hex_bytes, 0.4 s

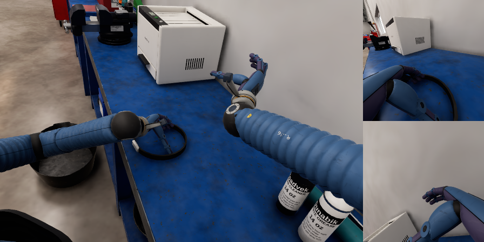R 197 297 720, -34 1 94, 89 -32 33, 116, tips 15 -27 139, 23 111 142, 6 111 142, -11 111 137. L 23 595 695, 62 77 13, 7 12 -99, 116, tips 15 27 139, 23 -111 142, 6 -111 142, -11 -112 137. Camera 617, 7 59 80, 99 -11 0

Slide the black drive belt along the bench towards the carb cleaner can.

800800801800800800000800800800800800800800800800800800800A3EBDD93B6E983696A000800800800800800800800800800800800800
